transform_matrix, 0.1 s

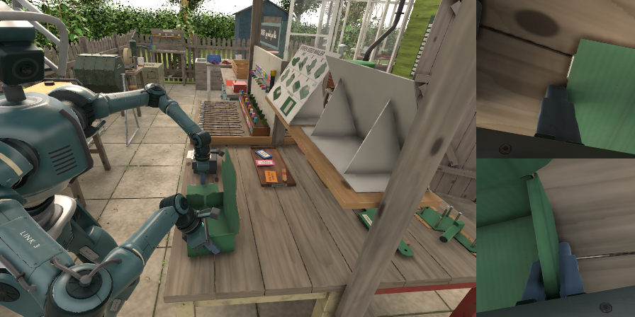R 514 -108 24, 54 5 -84, 9 -100 0, 9. L 469 272 14, 1 0 -100, 9 -100 0, 0. Base. Camera 498 -664 648, 11 87 -48, 99 -10 5
right matrix: 0.839 0.095 0.536 0.514 0.079 -0.995 0.052 -0.108 0.539 -0.001 -0.843 0.024; gripper: 0.009
left matrix: 0.996 0.094 0.005 0.469 0.094 -0.996 0.000 0.272 0.005 0.001 -1.000 0.014; gripper: 0.000
base: 0.000 0.000 0.000

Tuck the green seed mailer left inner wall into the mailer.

right matrix: 0.825 0.088 0.558 0.517 0.072 -0.996 0.049 -0.110 0.560 0.000 -0.829 0.013; gripper: 0.000
left matrix: 0.996 0.094 0.011 0.471 0.095 -0.985 -0.142 0.266 -0.002 0.142 -0.990 0.035
